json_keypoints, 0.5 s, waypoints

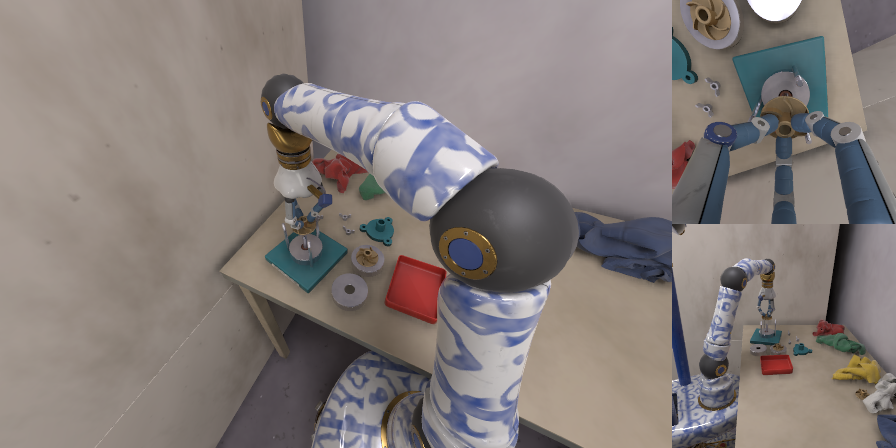R 393 294 155, 1 0 -100, -30 95 0, 15, tips 0 -15 146, 14 8 146, -13 7 146. Base. Camera 19 163 553, 67 10 -73, 15 -99 0
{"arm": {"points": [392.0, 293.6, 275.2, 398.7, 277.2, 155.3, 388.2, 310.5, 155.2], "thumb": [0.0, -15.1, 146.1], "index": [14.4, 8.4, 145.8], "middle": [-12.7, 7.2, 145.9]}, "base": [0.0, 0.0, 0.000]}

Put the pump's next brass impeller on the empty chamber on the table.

{"arm": {"points": [361.8, 252.8, 310.7, 366.0, 243.1, 190.7, 359.9, 262.6, 190.7], "thumb": [0.0, -3.2, 140.4], "index": [-1.5, -0.9, 137.0], "middle": [2.4, -1.3, 137.3]}}
